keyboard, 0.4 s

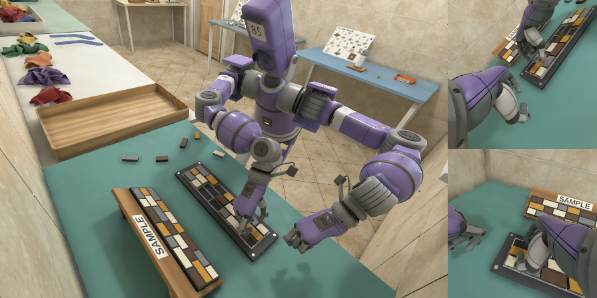R 148 557 329, 32 92 -22, -75 10 -66, 15, tips 18 26 107, 17 68 107, 7 44 74, -10 40 66. L 264 551 289, 0 100 1, 96 -1 28, 15, tips 18 -26 106, 17 -68 108, 7 -44 74, -10 -40 66. Base. Camera 605, 7 64 76, 99 -10 0

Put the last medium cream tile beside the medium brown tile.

R> thumb -1 0 -1 L> x1 B -5 5 -3.6
